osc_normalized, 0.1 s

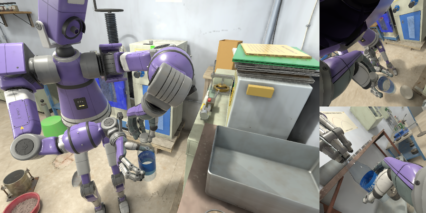R 477 207 15, 60 77 -22, 79 -61 0, 80, tips 15 -1 125, 21 94 126, 4 94 125, -12 94 122. L 476 212 130, 0 0 -100, 92 39 0, 22, tips 12 -27 124, 21 -63 125, 4 -66 125, -13 -60 121. Camera 843 115 442, -81 32 -49, 37 93 -1

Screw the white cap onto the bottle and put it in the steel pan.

[0.000, 0.000, 0.000, 0.000, 0.000, 0.000, -0.78, 0.001, -0.032, 0.000, 0.000, 0.031, 0.000, 0.000, 0.028, 0.000, 0.000, 0.028, 0.000, 0.000, 0.000, 0.005, 0.000, 0.000, 0.014, 0.85, 0.000, 0.000, 0.000, 0.000, 0.000, 0.000, 0.000, 0.000, 0.000, 0.000, 0.000, 0.000]
